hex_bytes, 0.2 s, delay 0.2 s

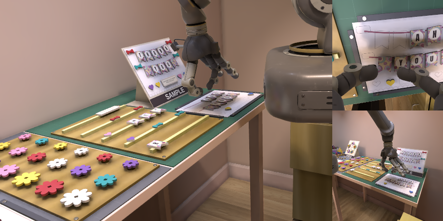R 94 269 1032, 7 99 9, 69 -12 72, 30, tips 0 -28 159, 30 125 157, 0 25 160, -30 124 158. Camera 321, -3 30 95, 100 9 0

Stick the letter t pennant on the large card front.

95A6137EC879812777CEB800800800800800800800800800800800800
